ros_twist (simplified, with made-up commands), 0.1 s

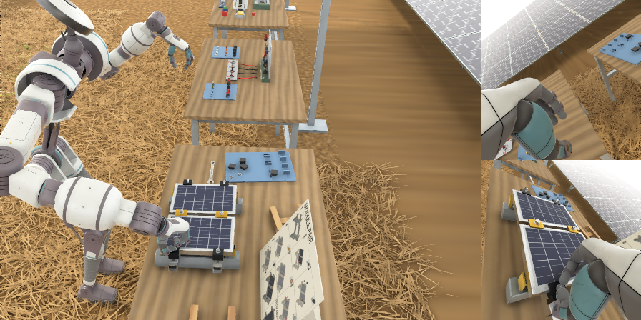R 580 -654 116, -1 -1 -100, 67 74 -1, 0, tips 24 43 133, 27 71 135, 9 54 88. L 444 524 291, 1 0 -100, -100 0 -1, 40, tips 21 -28 153, 33 -89 155, 9 -88 155. Base. Camera 807 -1739 1232, -1 83 -56, 100 3 2

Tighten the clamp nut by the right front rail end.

right_twist: {linear: {x: -0.002, y: -0.007, z: -0.001}, angular: {x: 0.01, y: -0.01, z: -1.23}}
right_gripper: {position: 0.000}
right_thumb: {thumb_x: 0.000, thumb_y: 0.000, thumb_z: 0.000}
right_index: {index_x: 0.000, index_y: 0.000, index_z: 0.000}
right_middle: {middle_x: 0.000, middle_y: 0.000, middle_z: 0.000}
left_twist: {linear: {x: 0.000, y: 0.000, z: 0.000}, angular: {x: 0.00, y: 0.00, z: 0.00}}
left_gripper: {position: 0.040}
left_thumb: {thumb_x: 0.000, thumb_y: 0.000, thumb_z: 0.000}
left_index: {index_x: 0.000, index_y: 0.000, index_z: 0.000}
left_middle: {middle_x: 0.000, middle_y: 0.000, middle_z: 0.000}
cmd_vel: {linear: {x: 0.000, y: 0.000}, angular: {z: 0.00}}
